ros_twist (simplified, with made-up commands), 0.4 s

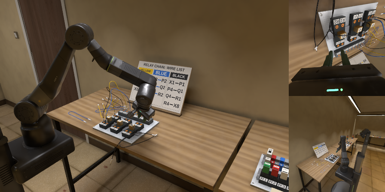R 428 -383 113, 38 42 -82, -1 89 46, 26. Base. Camera -372 -1022 677, 73 56 -39, 59 -80 -5

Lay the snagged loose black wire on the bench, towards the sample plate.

twist: {linear: {x: -0.015, y: -0.015, z: -0.015}, angular: {x: 0.13, y: -0.07, z: -1.13}}
gripper: {position: 0.026}
cmd_vel: {linear: {x: 0.000, y: 0.000}, angular: {z: 0.000}}
